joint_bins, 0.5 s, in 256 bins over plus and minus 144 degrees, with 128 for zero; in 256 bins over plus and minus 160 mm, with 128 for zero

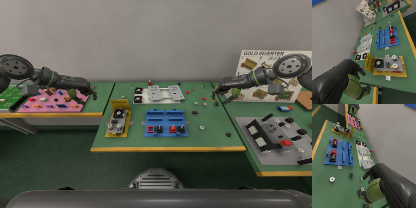R joints 112 79 -106 111 112 -60 -27, 423 -296 145, 0 1 -100, 57 82 1, 20, tips 15 22 125, 15 71 126, 6 43 74, -10 40 66, -21 39 59. L joints 81 81 -71 111 108 -66 -26, 418 304 147, 0 0 -100, -58 81 0, 20, tips 15 -23 124, 15 -71 126, 7 -44 74, -10 -40 66, -21 -39 60. Torso joints 340. Base. Head 0 50. Camera 99 -2 500, 64 0 -77, 0 -100 0

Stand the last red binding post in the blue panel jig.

128 128 128 128 128 128 127 52 128 128 128 128 128 128 128 128 128 128 128 128 128 128 128 128 128 128 128 128 128 129 52 128 128 128 128 128 128 128 128 128 128 128 128 128 128 128 128 128 149 128 128 128
